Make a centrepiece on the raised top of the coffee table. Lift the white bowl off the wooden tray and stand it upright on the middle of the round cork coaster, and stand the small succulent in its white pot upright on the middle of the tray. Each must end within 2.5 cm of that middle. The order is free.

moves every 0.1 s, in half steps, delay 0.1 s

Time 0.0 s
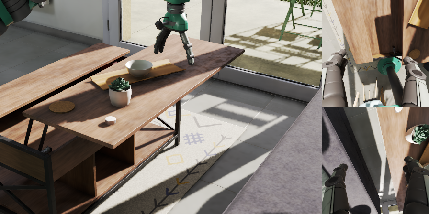C527 R512637625500600500429500571126t500425646i512574647m488574647e463550589 L372617718500600500571500429126t500575645i512426647m488426647e337532667

hold
R498502509
R491508524504498497500
R481516547507494494500
R471522569509492492500
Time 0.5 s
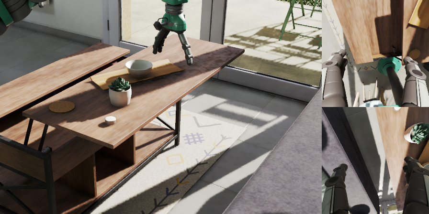C527 R510638630502600502428500569126t500425646i512574647m488574647e461551591 L372617718500600500571500429126t500575645i512426647m488426647e337532667

R462530585512490489500
R460534592515490485500
R458536594515492485500
R457534597518492486500
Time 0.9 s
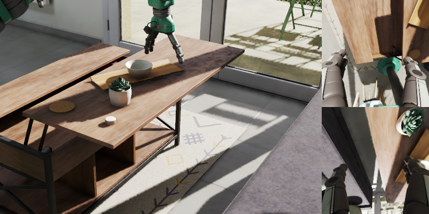C527 R502645650511599512423501564126t500425646i512574647m488574647e452553600 L371617718500600500571500429126t500575645i512426647m488426647e337532667

R459536596520492486500
R459536596520492486500
R459536596520492486500
R459536596520492486500
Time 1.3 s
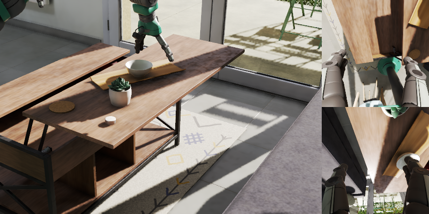C527 R493653671519595526420500559126t500425646i512574647m488574647e444558609 L371617718500600500571500429126t500575645i512426647m488426647e337532667

R459536596518494486500
R459536596518494488500
R458538594516492490500
R460542592513492491500
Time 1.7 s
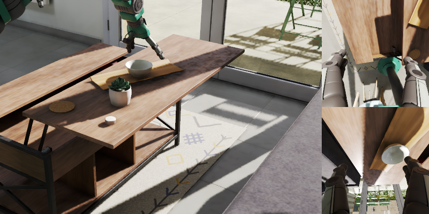C527 R483662695525589539416500555126t500425646i512574647m488574647e436568619 L371617718500600500571500429126t500575645i512426647m488426647e337532667

R463540587509492494500
R469536576505492497500
R480536551504494499500
R488528531
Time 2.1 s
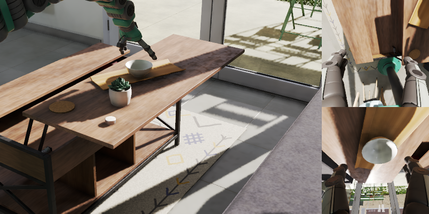C527 R477669709525587543414500551126t500425646i512574647m488574647e432582628 L371617718500600500571500429126t500575645i512426647m488426647e337532667

R495520513
R497506507
hold
hold
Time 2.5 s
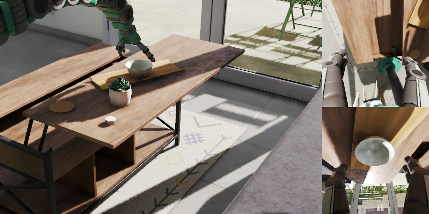C527 R476671710525587543414500550126t500425646i512574647m488574647e432585629 L371617718500600500571500429126t500575645i512426647m488426647e337532667

R500500500
R501514506500498498500
R504532511
R505548515
R507558515
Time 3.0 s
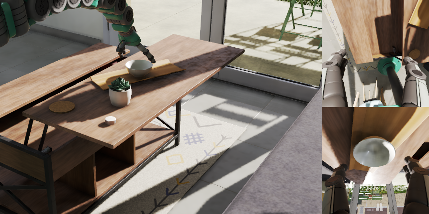C527 R477675712525587543413500550126t500425646i512574647m488574647e433593630 L371617718500600500571500429126t500575645i512426647m488426647e337532667

R507546515
R506534509500500500500
R503514505
hold
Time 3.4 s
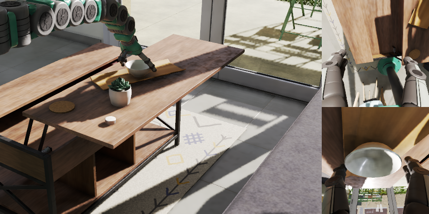C527 R478684715525587543413500550126t500425646i512574647m488574647e434603631 L371617718500600500571500429126t500575645i512426647m488426647e337532667

R500502498
hold
hold
hold
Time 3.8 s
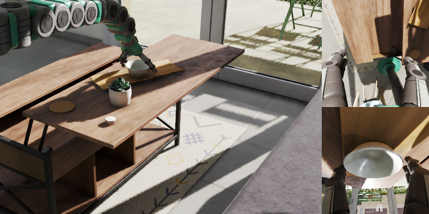C527 R478684715525587543413500550126t500425646i512574647m488574647e434603631 L371617718500600500571500429126t500575645i512426647m488426647e337532667

Rt500505500i500495500m500495500
Rt500511500i500489500m500489500
Rt500512500i500489500m500489500
Rt500510499i500489499m500489499
Rt500494500i500489500m500489500
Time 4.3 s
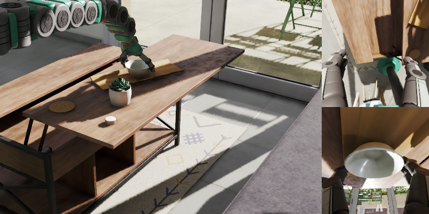C527 R478684715525587543413500550105t500438645i512560647m488560647e434603631 L371617718500600500571500429126t500575645i512426647m488426647e337532667

Rt500493500i500494500m500494500
Rt500502502i500500501m500500501
Rt500513502i500497501m500496501
Rt500517503i500493502m500492502
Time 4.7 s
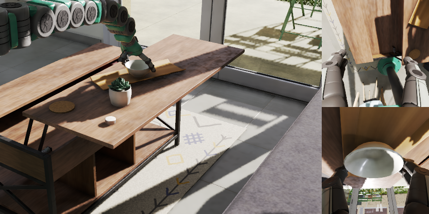C527 R478684715525587543413500550106t500435647i512557647m488559647e434603631 L371617718500600500571500429126t500575645i512426647m488426647e337532667

Rt500513502i500491501m500488501
R500494500t500514501i500487501m500483501
R500482500i500487500
R500464498
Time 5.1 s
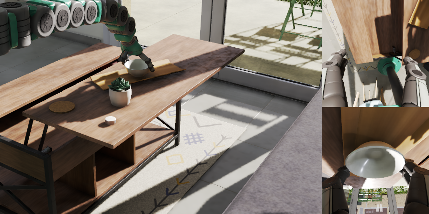C527 R478683715525587543413500550102t500437646i512556647m488557647e434601631 L371617718500600500571500429126t500575645i512426647m488426647e337532667

R495450497m500485501
R493450493
R490468490
R492484491
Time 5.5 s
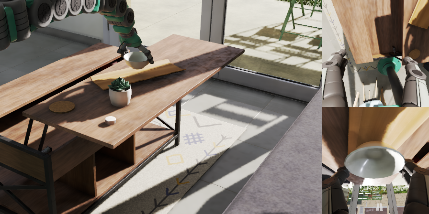C527 R477674713525587543413501550102t500437646i512555647m488557647e433591630 L371617718500600500571500429126t500575645i512426647m488426647e337532667

R495490497
hold
hold
hold
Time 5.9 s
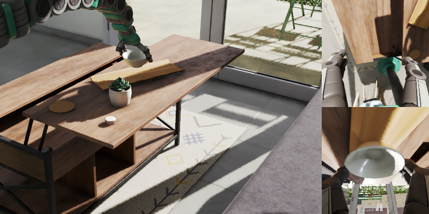C527 R476673712525587543413500550102t500437646i512555647m488557647e432589630 L371617718500600500571500429126t500575645i512426647m488426647e337532667

hold
R488500490
R473500477500498500500
R455500458
R444496446500496500500
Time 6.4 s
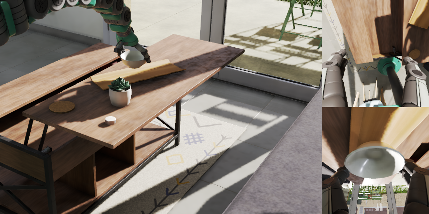C527 R472673709525586544413500549102t500437646i512555647m488557647e429581628 L372617718500600500571500429126t500575645i512426647m488426647e337532667

R436500436
R431498431498496500500
R426498427498496500500
R425500422498496502500
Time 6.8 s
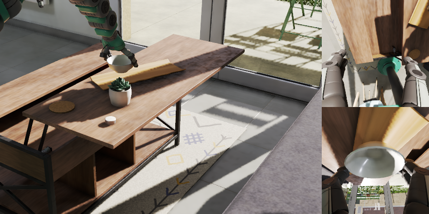C527 R456673693524586545411501546102t500437646i512555647m488557647e418568622 L371617718500600500571500429126t500575645i512426647m488426647e337532667

R423498422498494502500
R423500422498494500500
R422500420498494500500
R424498418
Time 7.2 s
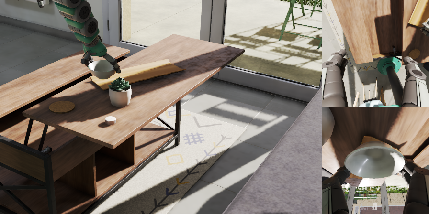C527 R440672675522586546410501543102t500437646i512555647m488557647e411558614 L372617718500600500571500429126t500575645i512426647m488426647e337532667

R425500415496496501500 L500500500
R431500414498494500500
R433506412498494502500
R433510412498494502500e489490457
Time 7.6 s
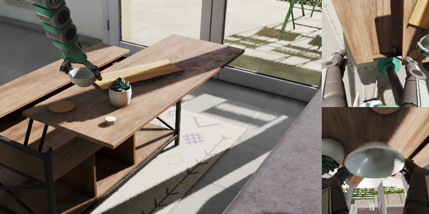C527 R424673655520586546408501539102t500437646i512555647m488557647e405552604 L372617718500600500571500429126t500575645i512426647m488426647e337532667

R441516420498496500500e493502465
R451530432498496500500e498518478
R464540452e503532493
R483538477e509536504
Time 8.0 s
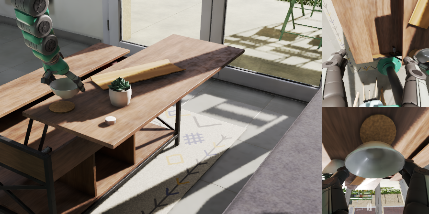C527 R414678641519586547407501537102t500437646i512555647m488557647e404556599 L372617718500600500571500429126t500575645i512426647m488426647e337532667

R492534489e508532511
R500526498
R500516500
hold
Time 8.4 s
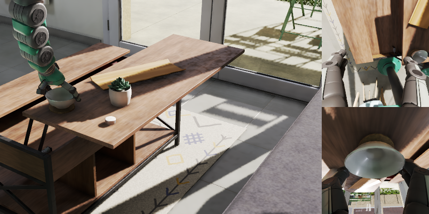C527 R413684639519587546407501537102t500437646i512555647m488557647e406561601 L372617718500600500571500429126t500575645i512426647m488426647e337532667

hold
Rt500511502i500492501m500490501
R500498500t500504501i500497501m500497501
Rt500499500i500501500m500501500
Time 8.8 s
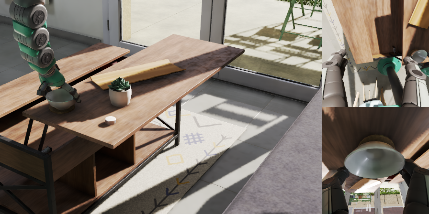C527 R413684639519587546407501537103t500436646i512556647m488557647e406561601 L372617718500600500571500429126t500575645i512426647m488426647e337532667

R500496500t500499500i500501500m500501500
R500494500t500498500i500501500m500501500
R500492500t500498500i500502500m500502500
R500480500t500495500i500508500m500506500
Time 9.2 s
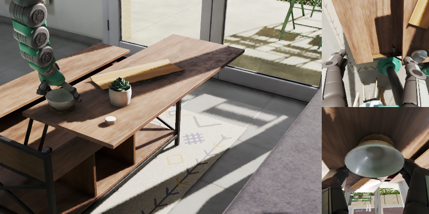C527 R413683639519587546407501537108t500433645i512558647m488559647e405560600 L372617718500600500571500429126t500575645i512426647m488426647e337532667

R502462502t500494501i500515499m500512500
R507436503t500493500i500517498
R515416503500502500500t500495500i500511499m500509500
R540416504500508500500i500504500
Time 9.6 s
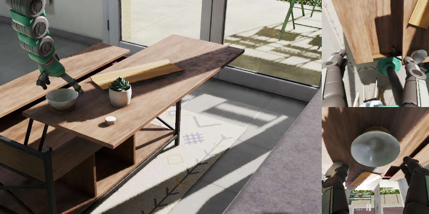C527 R414670640519586546407501537126t500426646i512575646m488572647e402548595 L372617718500600500571500429126t500575645i512426647m488426647e337532667

R569430508500512500500i500499501
R592452510498516500500
R604474511500518500500
R611488512500518500500
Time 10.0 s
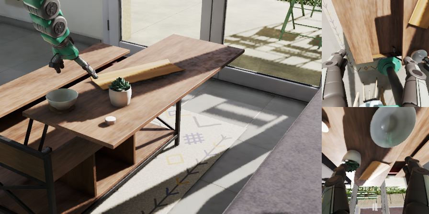C527 R436659642524587543413500549126t500425645i512574647m488574647e408539591 L371617718500600500571500429126t500575645i512426647m488426647e337532667

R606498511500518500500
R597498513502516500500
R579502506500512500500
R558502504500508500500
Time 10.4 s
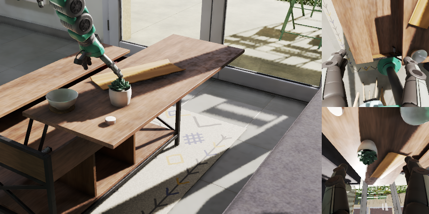C527 R455659644528587541418499557126t500425645i512574647m488574647e419541591 L372617718500600500571500429126t500575645i512426647m488426647e337532667

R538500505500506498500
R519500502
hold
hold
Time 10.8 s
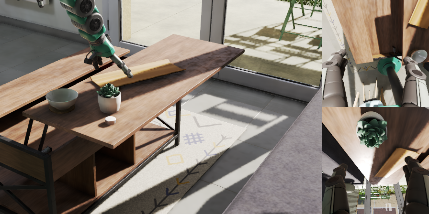C527 R459659644529587540419500559126t500425645i512574647m488574647e421542592 L372617718500600500571500429126t500575645i512426647m488426647e337532667

hold
R495508495t500506500i500494500m500495500
R491520487t500511500i500488500m500489500
R488540480502500500500t500512500i500489500
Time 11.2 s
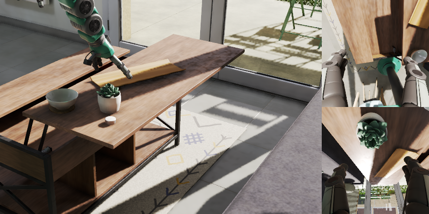C527 R458662643530587540419500559116t500432646i512566647m488566647e421544592 L372617718500600500571500429126t500575645i512426647m488426647e337532667

R485556477t500510499i500490499m500490499
R485566477t500507499i500496499m500492499e526550499
R490566484t500506500i500496500m500497500
R494558489t500500501i500499500
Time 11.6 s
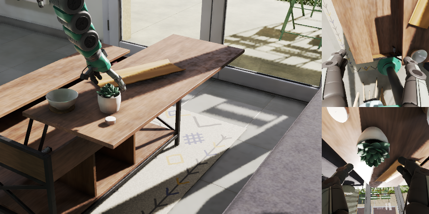C527 R455674639529587540419500559100t500441645i512559646m488557647e426554592 L372617718500600500571500429126t500575645i512426647m488426647e337532667

R499544494t500499501i500494500m500497500
R499532496t500498500i500498500m500498500
R497524496t500500499m500501500
Rt500508500i500495500m500496500
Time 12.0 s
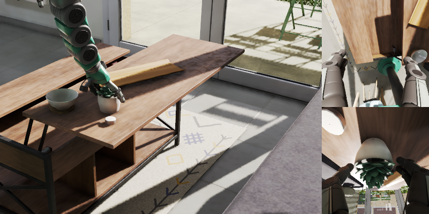C527 R455682638529587541419500559099t500440646i512556647m488557647e429560594 L372617718500600500571500429126t500575645i512426647m488426647e337532667

R500502500t500502500i500500501m500499500
Rt500504500i500497500m500497500
Rt500499500i500502500m500501500
Rt500501500i500498500m500498500
Rt500506500i500493500m500492500
Rt500511500i500489500m500489500
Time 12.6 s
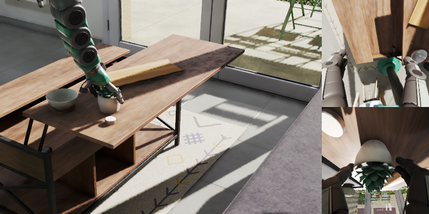C527 R455682638530586541419500559091t500445646i512553647m488553647e429561594 L372617718500600500571500429126t500575645i512426647m488426647e337532667

Rt500511500i500489500m500489500
Rt500497500i500495500m500495500
Rt500499500i500499500m500501500
Rt500505500i500495500m500498500
Rt500511500i500492500m500494500
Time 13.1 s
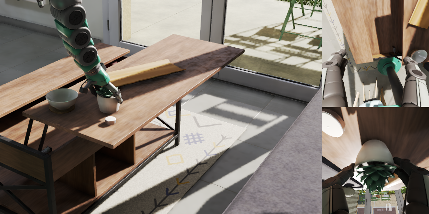C527 R455682638530586541419500559080t500448646i512546647m488545647e429561594 L372617718500600500571500429126t500575645i512426647m488426647e337532667

R500498500
R500486500t500513499i500487499m500490499
R500472502t500513499
R501458506t500513499i500487499
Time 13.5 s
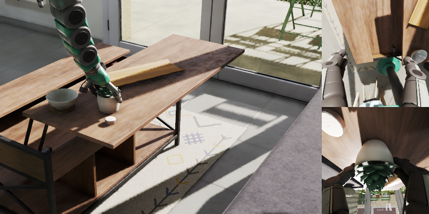C527 R455680638530586541419500559076t500451646i512545647m488543647e428558593 L372617718500600500571500429126t500575645i512426647m488426647e337532667

R502450508
R502458512t500513499
R505472515
R504486509
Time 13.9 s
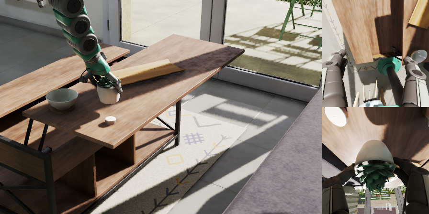C527 R455672640530586541419500559076t500451646i512545647m488543647e425551593 L372617718500600500571500429126t500575645i512426647m488426647e337532667

hold
R500498500
hold
R500498502
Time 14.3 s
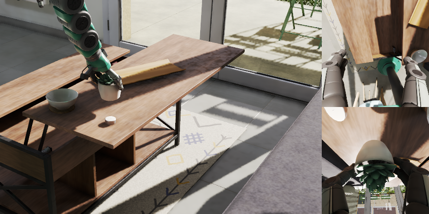C527 R456671641530586541419500559076t500451646i512545647m488543647e424551593 L372617718500600500571500429126t500575645i512426647m488426647e337532667

R503498514
R508498531500498500500
R517498554500496500500
R525498572500496500500
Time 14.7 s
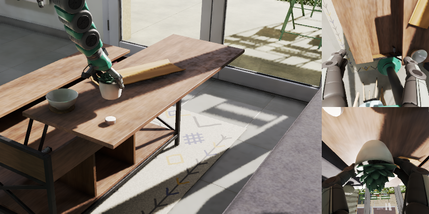C527 R457671645529587541419500558076t500451646i512545647m488543647e424552597 L372617718500600500571500429126t500575645i512426647m488426647e337532667

R530498588502496500500
R530500594500494500500
R533496599
R533496599502496498500
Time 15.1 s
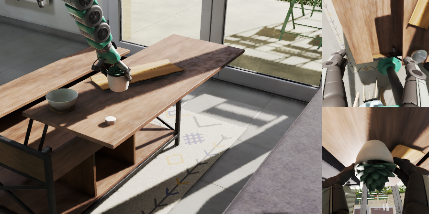C527 R464670668527587541417500555075t500452645i512545647m488543647e424558609 L372617718500600500571500429126t500575645i512426647m488426647e337532667

R532498597502494500500
R532498597502494500500
R530500594
R527500590502496500500
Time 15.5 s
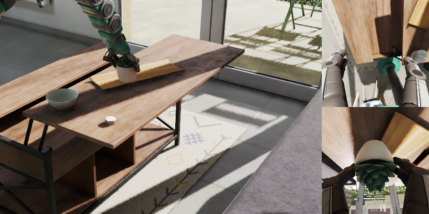C527 R471670689526587542415500552075t500452645i512545647m488543647e427568619 L372617718500600500571500429126t500575645i512426647m488426647e337532667

R526504587502496500500
R528506584e522568538
R528512576502498500500e514574540
R524524567e510584537
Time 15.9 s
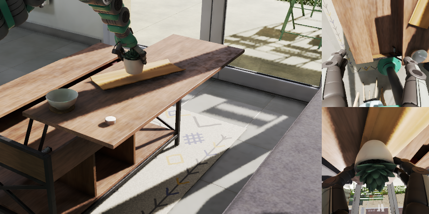C527 R476672708524587543414499550075t500452645i512545647m488543647e432583628 L371617718500600500571500429126t500575645i512426647m488426647e337532667

R518530547504498497500e503578526 L500500500
R509530523e499554515
R504526507
R502524500 L500500500
